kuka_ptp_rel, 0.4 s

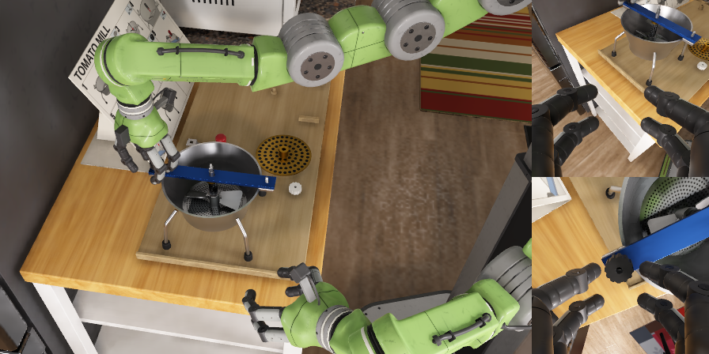R joints -2 63 4 36 46 -129 -86, 707 -170 178, 0 0 -100, -71 71 0, 36, tips 18 -26 146, 18 26 146, -18 25 147, -18 -25 147. L joints 23 -13 57 77 103 -129 74, 535 168 222, 38 -72 -58, -88 -47 0, 44, tips 18 30 146, 18 -30 146, -18 -30 146, -18 30 146. Torso joints 831. Base. Camera 629 595 1003, -12 -64 -76, -98 19 0

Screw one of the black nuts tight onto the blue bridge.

R: PTP_REL {A1 -0.58, A2 -5.51, A3 2.10, A4 7.88, A5 5.07, A6 -7.86, A7 -41.00}
L: GRIP(44.5)
